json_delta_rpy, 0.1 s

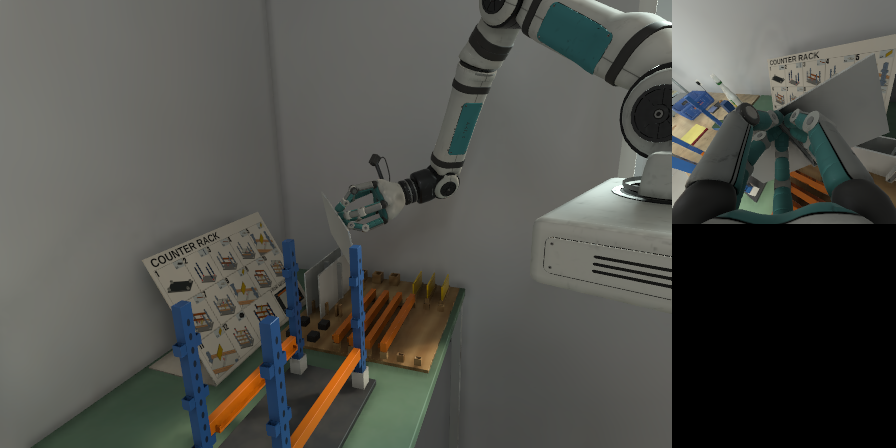R 665 18 1128, 54 81 -24, 7 -32 -94, 14, tips 0 -15 145, 10 -1 146, 10 11 143, -11 10 144, -10 -2 146. Base. Camera -13 699 1368, 69 -67 -26, -71 -71 -5

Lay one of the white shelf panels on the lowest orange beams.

{"arm": {"position": {"x": -13.5, "y": 19.8, "z": 12.0}, "rotation": {"roll": -4.5, "pitch": -1.2, "yaw": 6.9}, "grip": 0.00}}
